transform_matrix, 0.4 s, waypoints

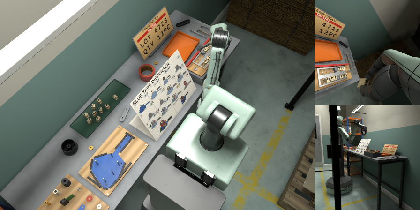R 682 262 1193, 31 -16 -94, 79 60 16, 7, tips 20 38 148, 21 74 150, 9 54 75, -13 52 67. Base. Camera -303 -63 2296, 40 30 -87, 57 -82 -2
matrix: -0.534 0.786 0.313 0.682 0.787 0.597 -0.158 0.262 -0.311 0.162 -0.936 1.193; gripper: 0.007; thumb: 0.020 0.038 0.148; index: 0.021 0.074 0.150; middle: 0.009 0.054 0.075; ring: -0.013 0.052 0.067
base: 0.000 0.000 0.000

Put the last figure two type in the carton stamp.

matrix: -0.533 0.785 0.315 0.680 0.786 0.597 -0.158 0.262 -0.312 0.164 -0.936 1.194; gripper: 0.000; thumb: 0.021 0.051 0.144; index: 0.023 0.063 0.146
base: 0.075 0.000 0.003
